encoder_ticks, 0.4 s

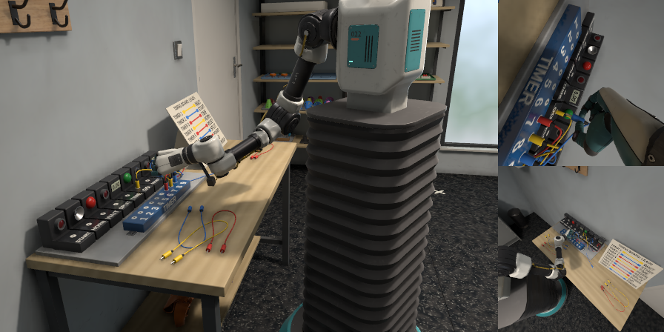R joints -9 28 83 -49 -50 19, 379 -565 843, -10 -90 -42, 99 -10 -1, 1, tips 18 33 107, 19 54 109, 7 45 63, -11 43 56, -22 42 51. Torso joints 395. Base. Camera 1054 544 1307, -66 -67 -34, -70 71 -3
1951,2363,2987,1495,1477,2267,1,18,33,107,19,54,109,7,45,63,-11,43,56,-22,42,51,395,0,0,2048

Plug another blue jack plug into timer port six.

1958,2360,2964,1482,1492,2287,0,20,52,95,24,33,94,7,45,63,-11,42,56,-22,42,51,395,0,0,2048
